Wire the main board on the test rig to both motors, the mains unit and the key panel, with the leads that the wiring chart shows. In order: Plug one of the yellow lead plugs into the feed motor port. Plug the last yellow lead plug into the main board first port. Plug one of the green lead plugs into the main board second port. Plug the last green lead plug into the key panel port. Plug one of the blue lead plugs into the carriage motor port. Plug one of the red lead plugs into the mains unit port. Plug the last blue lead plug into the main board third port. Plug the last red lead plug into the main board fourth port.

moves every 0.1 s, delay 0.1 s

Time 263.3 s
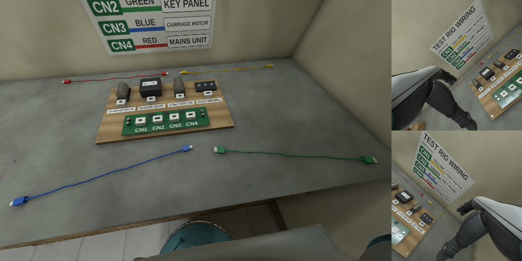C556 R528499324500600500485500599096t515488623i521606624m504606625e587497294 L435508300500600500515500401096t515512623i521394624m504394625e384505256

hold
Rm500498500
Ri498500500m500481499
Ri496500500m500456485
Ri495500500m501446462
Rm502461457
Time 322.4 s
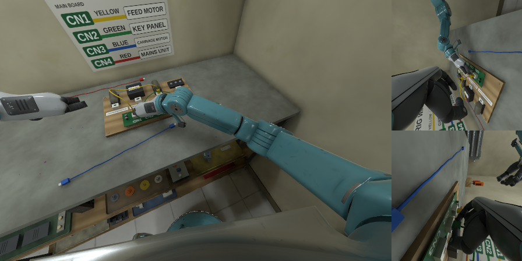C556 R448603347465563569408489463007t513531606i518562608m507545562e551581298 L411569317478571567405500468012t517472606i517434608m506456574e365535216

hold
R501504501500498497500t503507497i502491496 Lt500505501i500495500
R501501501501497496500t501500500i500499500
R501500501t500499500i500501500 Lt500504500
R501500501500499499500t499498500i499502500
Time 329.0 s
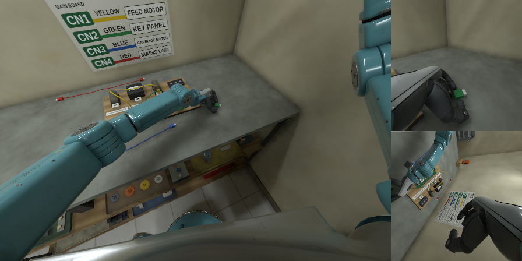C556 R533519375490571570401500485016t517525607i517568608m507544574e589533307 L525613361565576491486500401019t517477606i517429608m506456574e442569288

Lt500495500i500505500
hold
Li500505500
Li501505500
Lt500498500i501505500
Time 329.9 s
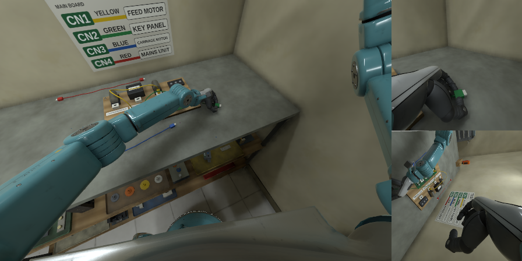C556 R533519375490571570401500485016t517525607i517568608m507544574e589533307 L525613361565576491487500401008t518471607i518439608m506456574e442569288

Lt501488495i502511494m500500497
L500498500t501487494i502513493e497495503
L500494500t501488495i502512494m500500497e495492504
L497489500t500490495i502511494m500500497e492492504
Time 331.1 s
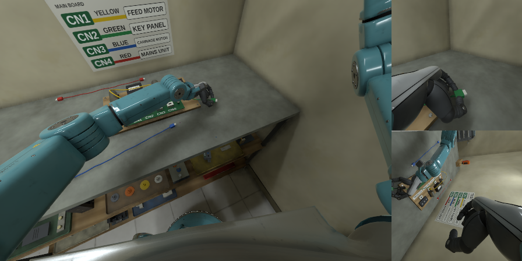C556 R533519375490571570401500485016t517525607i517568608m507544574e589533307 L519604361565576491487500401007t518469607i518439608m507456564e433565289

L499494501501505504500
L497488503502509509500
L496483504503511512500
L496482504503513513500
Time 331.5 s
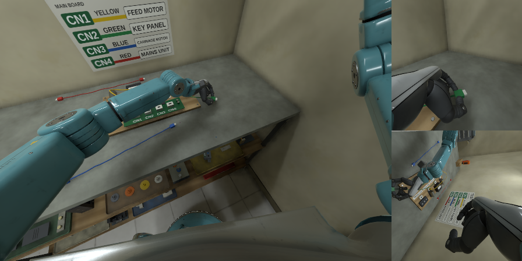C556 R533519375490571570401500485016t517525607i517568608m507544574e589533307 L518601361557581488478501402007t518469607i518439608m507456563e435559291

L496481504504514514500
L496481504505513514500e512473507
L496481504505513513500e511469506
L495481504506513513500e511469505
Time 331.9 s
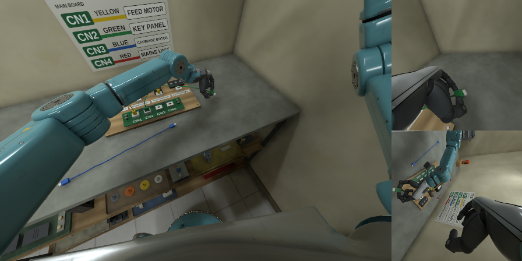C556 R533519375490571570401500485016t517525607i517568608m507544574e589533307 L516594363538591484460501408007t518469607i518439608m507456563e440548294

L494483504507513513500e511476503
L493484505508513512500
L491486505508513512500
L490486506508513512500
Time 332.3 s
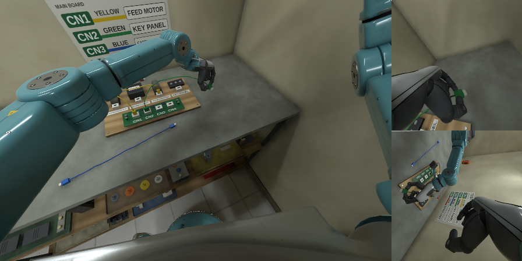C556 R533519375490571570401500485016t517525607i517568608m507544574e589533307 L512587365518598489443501418007t518469607i518439608m507456563e444540295

L489488506509513511500
L488491507510513510500
L485494508510513510500
L485496508510513510500
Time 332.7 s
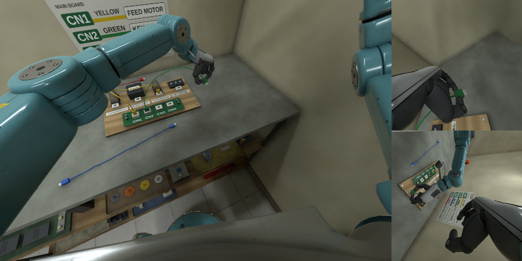C556 R533519375490571570401500485016t517525607i517568608m507544574e589533307 L507583368501600500428501430007t518469607i518439608m507456563e444537295

L485498507511513509500
L485499507512513509500
L484500507512513508500
L484501508512513507500
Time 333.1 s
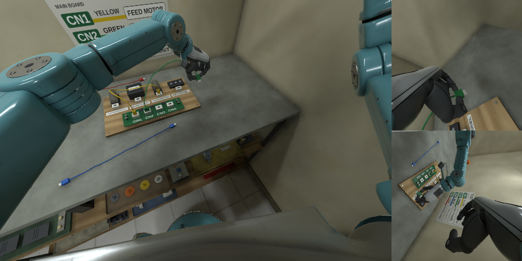C556 R533519375490571570401500485016t517525607i517568608m507544574e589533307 L500581372489598518416501445007t518469607i518439608m507456563e439537295

L483503508513512507500
L483504508514510507500
L481505510516505508500
L480505511517501508500
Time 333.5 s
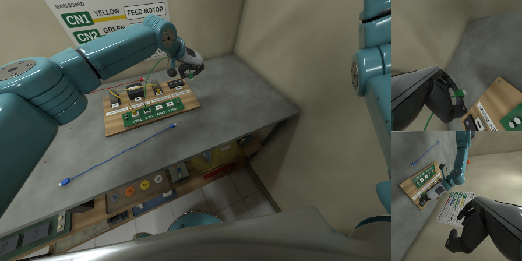C556 R533519375489571570401500485016t517525607i517568608m507544574e589533307 L494582376485592536409501459007t518469607i518439608m507456563e433538295

L480507511518500507500
L481509512518500507500
L481512513517500508500
L482516513516500507500
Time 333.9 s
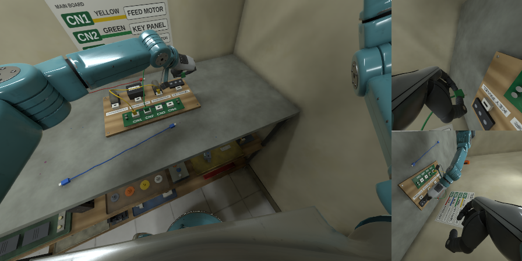C556 R533519375490571570401500485016t517525607i517568608m507544574e589533307 L484585382475576560408501460007t518469607i518439608m507456563e424541293

L486525512511500504500
L491533511505500502500t501493496m500499500
L497530508
L499522503
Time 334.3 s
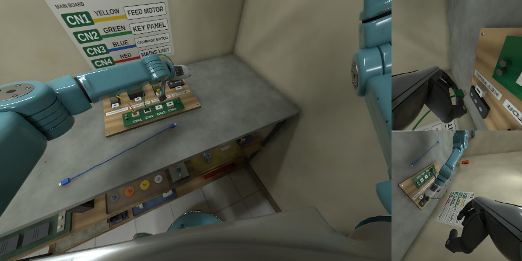C556 R533519375490571570401500485016t517525607i517568608m507544574e589533307 L479596387471566569408501460007t519469607i518439608m507455563e424550292

L500511500t500494497
hold
hold
hold
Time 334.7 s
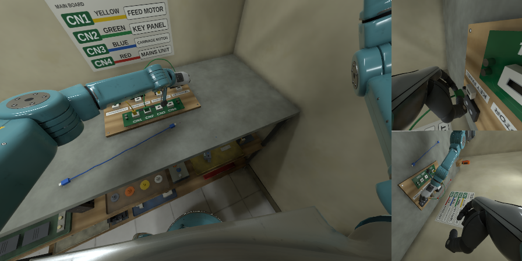C556 R533519375490571570401500485016t517525607i517568608m507544574e589533307 L478600388471566570408501460007t519469607i518439608m507455563e425551292

hold
hold
L499503500503501502500
L499505499505503504500
